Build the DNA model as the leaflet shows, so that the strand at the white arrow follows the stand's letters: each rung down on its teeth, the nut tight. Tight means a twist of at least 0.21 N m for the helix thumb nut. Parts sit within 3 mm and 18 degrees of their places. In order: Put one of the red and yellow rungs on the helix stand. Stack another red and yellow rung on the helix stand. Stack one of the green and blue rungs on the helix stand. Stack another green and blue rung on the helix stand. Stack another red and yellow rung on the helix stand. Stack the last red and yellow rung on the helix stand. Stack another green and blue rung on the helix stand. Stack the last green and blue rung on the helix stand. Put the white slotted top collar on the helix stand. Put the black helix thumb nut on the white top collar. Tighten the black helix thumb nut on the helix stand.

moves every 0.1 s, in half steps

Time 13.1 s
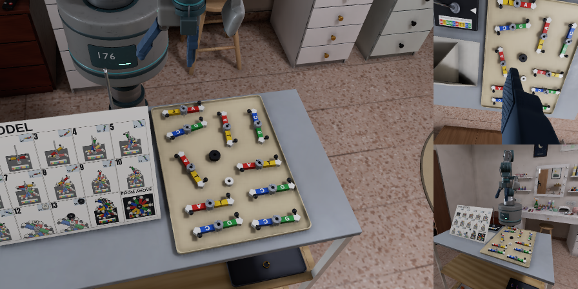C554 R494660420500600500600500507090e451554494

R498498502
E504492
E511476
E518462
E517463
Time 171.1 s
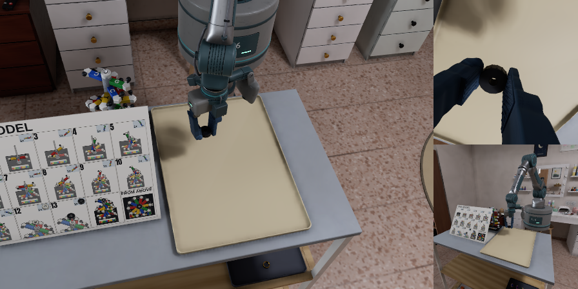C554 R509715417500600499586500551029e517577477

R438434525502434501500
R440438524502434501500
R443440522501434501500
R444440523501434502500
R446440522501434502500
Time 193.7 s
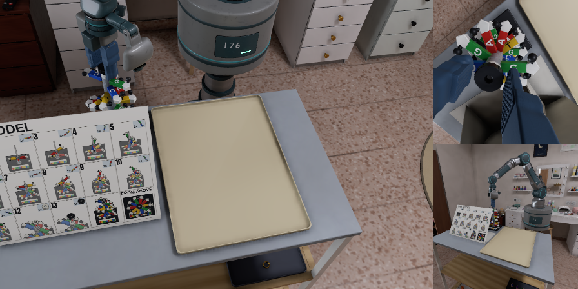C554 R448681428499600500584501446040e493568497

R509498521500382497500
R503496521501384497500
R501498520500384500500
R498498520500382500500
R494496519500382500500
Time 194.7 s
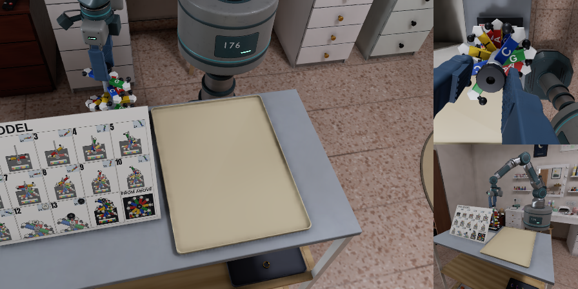C554 R444681436500600500495500600040e492566501

R490496498500412500500
R495496495500442500485
R499498497500472500500
R502498501
hold
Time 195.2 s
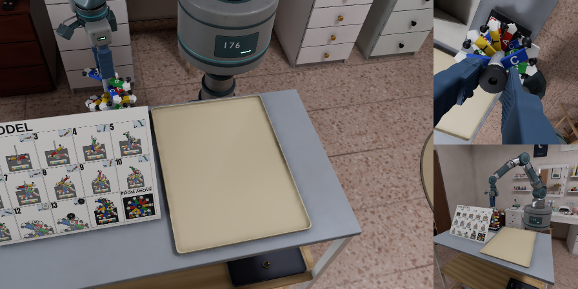C554 R443681434500600500459500591029e491567500

R503498503499500502500
hold
R503498503500508500495
R509498504500546500500
R514498504500588500500
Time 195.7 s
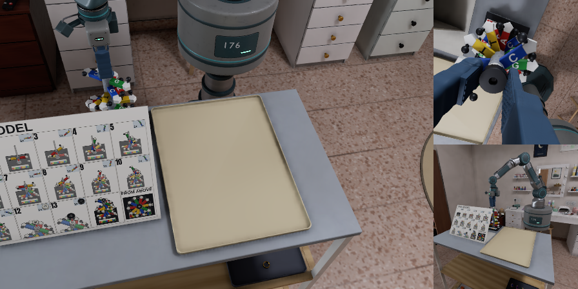C554 R444681435500600500481500598029e492566500

R516498503500610500500
R518498500500614500500
R516498496500612500500
R515498495500612500500
R514498492498612501500
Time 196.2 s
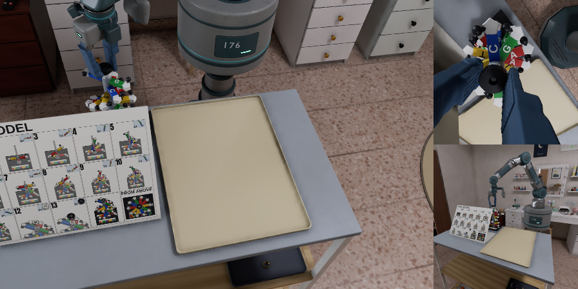C554 R447681434500600501576500565029e493566500

R512498489499612501500
R508498489498612499500
R505498487498614499500
R503498486498614500500
R500498486498612502500
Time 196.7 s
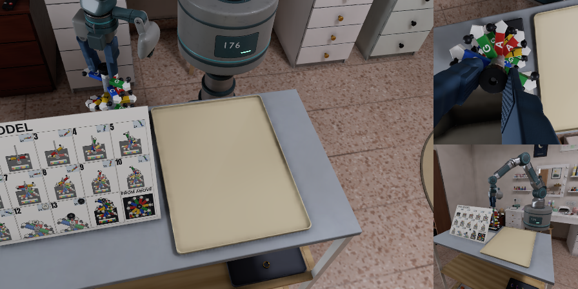C554 R448681430500600501594500465029e493567498

R495498487499612502500
R493498490498612501500
R491498492498612501500
R490498494499614502500
R488498496499614502500
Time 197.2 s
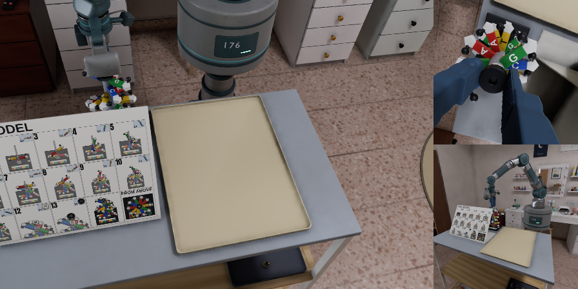C554 R445681428501600501516500401029e491569496

R487498501499612502500
R488498503500612502500
R487496506500614502500
R488496509501614502500
R490496511501614502500
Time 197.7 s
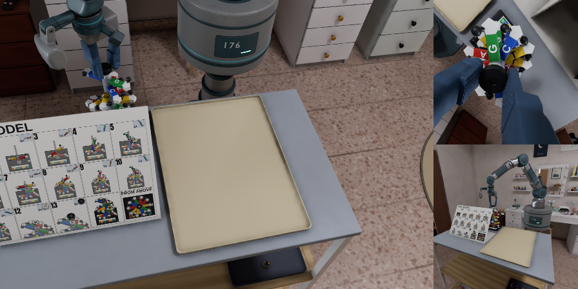C554 R442682429501600499422501437029e490570496

R494496514501614501500
R497496515502612501500
R501498515502612501500
R502498514502606500500
R503496510502568502500
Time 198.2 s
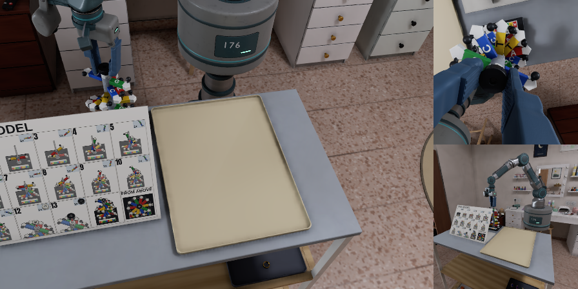C554 R441682432500600499405501531029e490568498

hold
hold
R501496502500500500500
hold
hold
R501496502500500500511
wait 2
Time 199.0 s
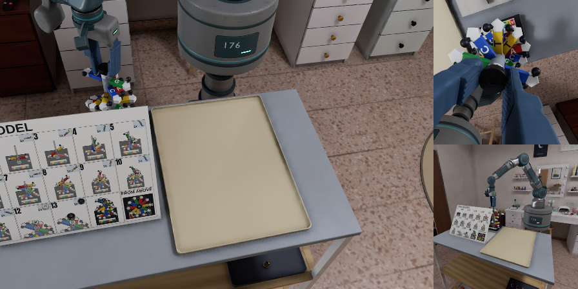C554 R441681432500600500406500535035e490568498

hold
R501498504500498500500
R500498504500494500500
R496498501500482500500
R496498495500444500500
